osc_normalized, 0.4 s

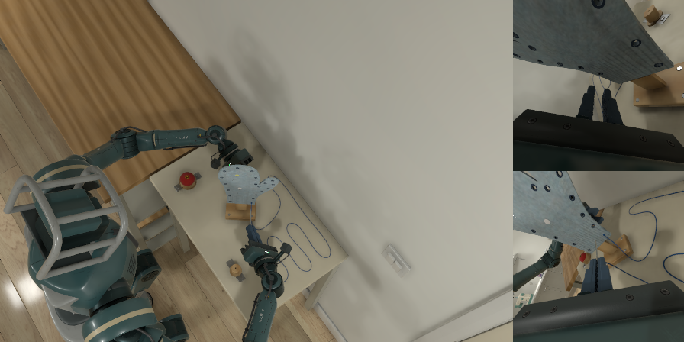R 492 -64 112, 15 94 -31, 67 -32 -67, 2. L 567 57 115, 20 -93 -31, -36 22 -91, 15. Base. Camera 205 -553 1754, 22 36 -91, 89 -45 3

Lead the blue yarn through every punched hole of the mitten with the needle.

[0.014, 0.015, -0.008, 0.034, 0.062, -0.071, 1.00, 0.000, 0.000, 0.000, 0.000, 0.000, 0.000, 0.73, 0.000, 0.000, 0.000]
